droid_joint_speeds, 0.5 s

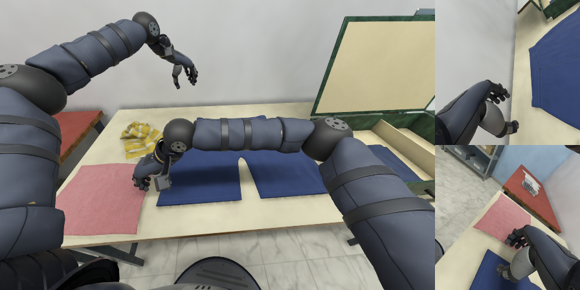R joints 90 -5 -89 97 87 -55 4, 318 233 82, 0 0 -100, -16 99 0, 49, tips 15 17 124, 21 80 125, 4 83 125, -12 83 122, -27 85 109. L joints 109 37 -97 60 104 -62 -24, 713 254 232, 16 16 -97, -73 68 -1, 54, tips 15 -15 124, 21 -83 126, 4 -84 125, -12 -83 122, -27 -83 111. Torso joints 569. Base. Head 10 45. Camera 131 14 483, 70 12 -71, 17 -99 0

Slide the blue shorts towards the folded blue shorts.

[-0.03, 0.00, -0.03, 0.00, -0.03, 0.02, 0.00, 0.49, 0.001, 0.013, 0.000, 0.000, -0.007, 0.000, 0.000, -0.003, 0.000, 0.000, -0.004, 0.000, 0.000, -0.006, 0.000, -0.28, -0.07, 0.09, -0.11, 0.00, 0.18, -0.36, 0.50, 0.000, -0.002, 0.000, 0.000, 0.008, 0.000, 0.000, 0.005, 0.000, 0.000, 0.004, 0.000, 0.000, 0.007, 0.000, 0.000, 0.000, 0.000, 0.000, 0.00, 0.00]
